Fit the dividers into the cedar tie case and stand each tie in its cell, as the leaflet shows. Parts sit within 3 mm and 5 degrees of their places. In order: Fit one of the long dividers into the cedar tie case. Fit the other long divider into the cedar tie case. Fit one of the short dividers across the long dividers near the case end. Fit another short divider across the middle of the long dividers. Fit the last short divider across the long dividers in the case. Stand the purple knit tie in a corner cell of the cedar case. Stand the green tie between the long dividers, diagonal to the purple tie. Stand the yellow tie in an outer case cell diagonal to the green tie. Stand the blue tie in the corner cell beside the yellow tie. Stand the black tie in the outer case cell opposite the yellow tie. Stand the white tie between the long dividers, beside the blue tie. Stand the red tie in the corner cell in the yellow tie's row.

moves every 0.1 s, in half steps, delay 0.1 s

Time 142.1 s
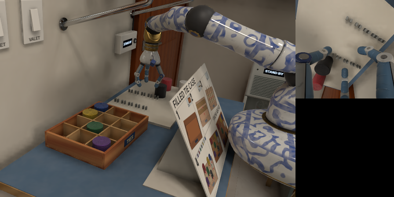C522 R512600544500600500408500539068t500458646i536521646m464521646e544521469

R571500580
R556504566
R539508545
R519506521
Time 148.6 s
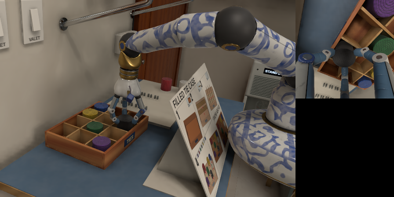C522 R491605460498600503407498536049t500466646i528516645m473516645e550517407

R501514504t500507498i492495497m508495497
R500504502498500500500t500499500i501500500m499500500
Rt500499500i501501500m499501500
Rt500499500i501501500m499501500
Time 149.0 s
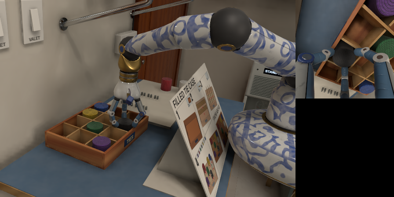C522 R491608461499600500407499537053t500465646i529517646m471517645e548518410

Rt500498500i501501500m499501500
Rt500498500i502501500m498501500
Rt500498500
Rt500499500i503501500m497501500
Ri502501500
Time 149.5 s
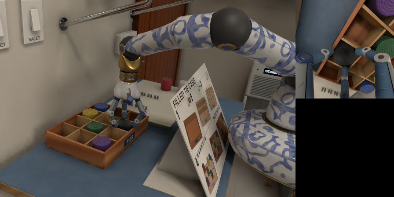C522 R491607461499600500407499537058t500462646i532518646m469518646e548518410

Rt500499501i502501501m498501501
Rm498501501
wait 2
R498500498502500500500
hold
R496500501i500501500
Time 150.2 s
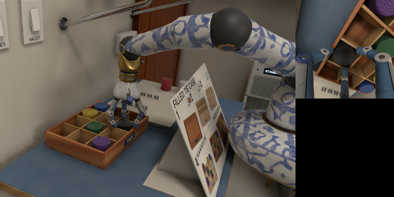C522 R490608461499600500407499537062t500461647i534519647m466519646e548518409

R494500503
hold
R496500501
hold
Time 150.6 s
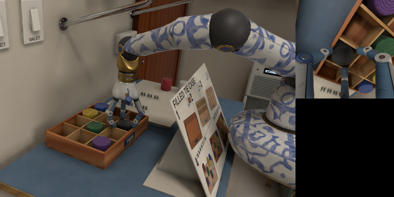C522 R489608461499600500407499537063t500460647i534520647m466519646e548518410

R496500503
Rt500500499
hold
R502498498
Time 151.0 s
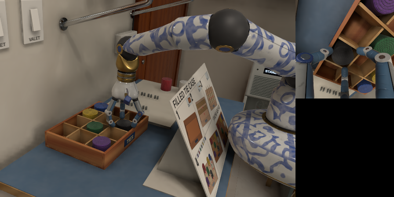C522 R489608461499600500407499537063t500460647i534520647m466519646e547519410

R504498497
R504500499
hold
hold
hold
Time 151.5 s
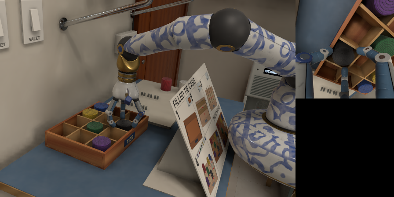C522 R489608461499600500407499537063t500461646i534520647m466519646e548518410

R504498501500500498500t500500501
R509498503
R509498503
R507500503
hold
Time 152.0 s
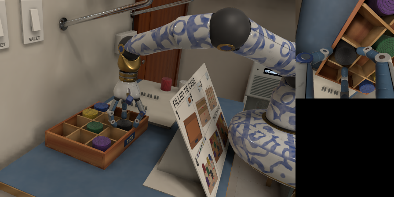C522 R491607461500600500407499537063t500460647i534520647m466519646e548518410

R502500502
R502500502
R502500502
Ri500499500
hold
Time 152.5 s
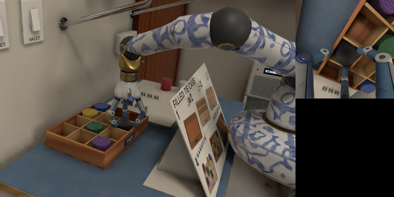C522 R491608462500600500407499537063t500460647i534520647m466519646e548517410

R498500500
R498500498
hold
hold
hold
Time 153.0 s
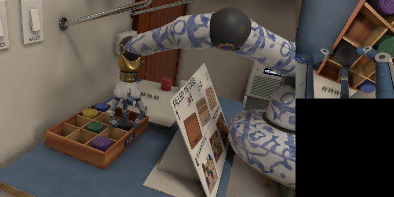C522 R491608462500600500407500537063t500460647i534520647m466519646e548518410

R498486498
R498474498
R503470504
R508470515t500498500i502501500m498501500
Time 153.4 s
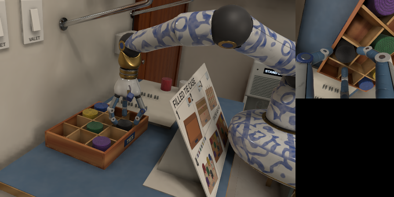C522 R491604461499600500407499537063t500460647i534520647m466519646e549516410

R525476545t500497500i502502500m497502500e500486514
R541484573e494488527
R547492588e491486538
R552498593e489488546
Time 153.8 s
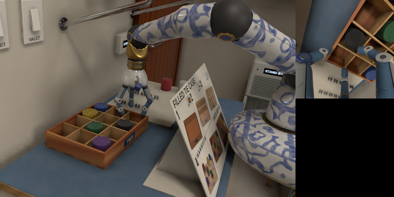C522 R497600473499600500407499537068t500458647i536521647m464521646e549513413

R553500595e488490552
R553500595e486492557
R553498595500498500500e486494559
R553500595e489496562
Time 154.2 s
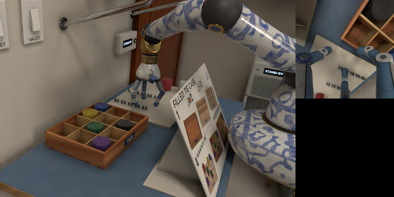C522 R509600494499600500407499536069t500458647i536521647m463521646e546510425

R553500597e490500570
R553500595e492502570
R553498595e494504572
R553498597e497508575
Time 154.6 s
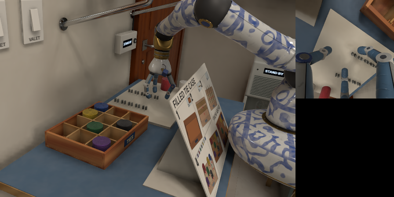C522 R521600515499600500407500536069t500458647i536521647m463521646e544510440

R553500595
R552500593502498500500
R553500595e510512579
R553500597e512518583
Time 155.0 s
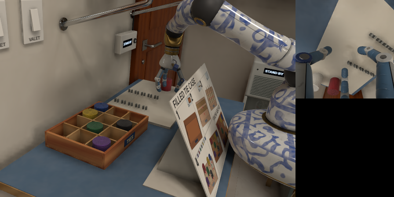C522 R532600536500600500406500535069t500458647i536521647m463521646e545511457

R553500595e516520582
R552498593e523520584
R553498597500500502500e531522586
R553500595e535526588
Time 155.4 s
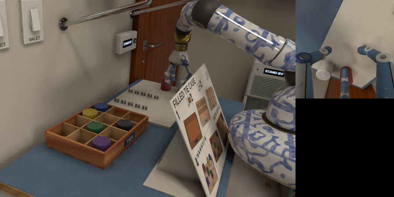C522 R544600556500600500406500535069t500458647i536521647m463521646e548515476

R553500595e541528585
R550500592e547530582
R539504573
R528506550502498502500
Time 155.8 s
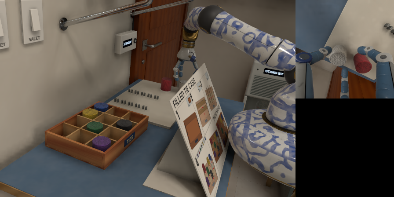C522 R555600576500600499406501535069t500458647i536521647m463521646e558522495

R514504524
hold
hold
R500500500
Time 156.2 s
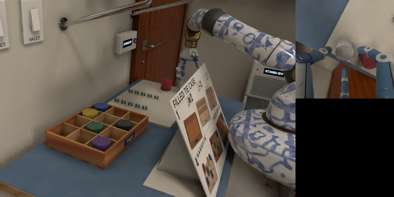C522 R558601581500600500406500534069t500458647i536521647m463521646e562525501

hold
hold
R500512500500500498500
R502526500502500498500
R502532500
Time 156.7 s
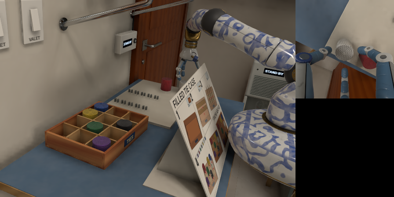C522 R558602581500600500406500534069t500458647i536521647m463521646e562525501

R500528500
R500516500
R500506500
hold
